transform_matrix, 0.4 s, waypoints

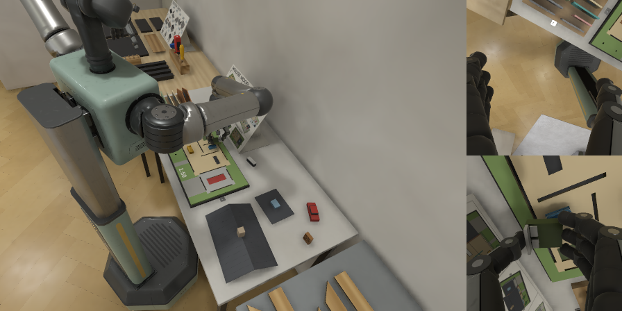R 482 -44 56, 0 -1 -100, -78 62 0, 39, tips 0 -28 144, 23 25 146, 0 28 147, -23 27 146. L 363 427 426, 0 0 -100, 0 -100 0, 126, tips 0 76 145, 23 -74 147, 0 -74 147, -23 -74 147. Base. Camera -227 -714 995, 53 42 -73, 67 -74 7
right matrix: -0.622 -0.783 -0.001 0.482 -0.783 0.622 -0.009 -0.044 0.008 -0.005 -1.000 0.056; gripper: 0.039; thumb: 0.000 -0.028 0.144; index: 0.023 0.025 0.146; middle: 0.000 0.028 0.147; ring: -0.023 0.027 0.146
left matrix: 1.000 0.000 -0.002 0.363 0.000 -1.000 -0.001 0.427 -0.002 0.001 -1.000 0.426; gripper: 0.126; thumb: 0.000 0.076 0.145; index: 0.023 -0.074 0.147; middle: 0.000 -0.074 0.147; ring: -0.023 -0.074 0.147
base: 0.000 0.000 0.000

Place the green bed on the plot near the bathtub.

right matrix: -0.388 -0.922 -0.002 0.487 -0.922 0.388 0.001 0.037 0.000 0.002 -1.000 0.037; gripper: 0.025; thumb: 0.000 -0.017 0.141; index: 0.023 0.020 0.145; middle: 0.000 0.020 0.145; ring: -0.023 0.021 0.145
left matrix: 1.000 0.000 -0.001 0.363 0.000 -1.000 -0.001 0.428 -0.001 0.001 -1.000 0.425
